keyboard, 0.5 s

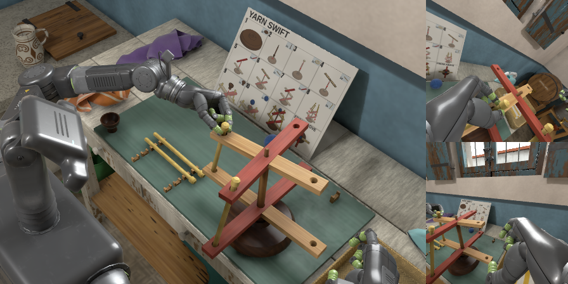R 229 794 475, -38 71 60, 59 -31 75, 33, tips 15 13 110, 15 80 110, 7 43 74, -10 40 66, -21 39 60. L 26 825 831, 40 31 -86, -89 -10 -45, 0, tips 15 -36 124, 16 -58 126, 7 -45 63, -10 -43 56, -22 -42 51. Base. Camera 1119, 0 72 69, 100 0 0

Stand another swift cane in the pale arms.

R> a1 s1 L> a22 f1 s55 k4 q10 j2
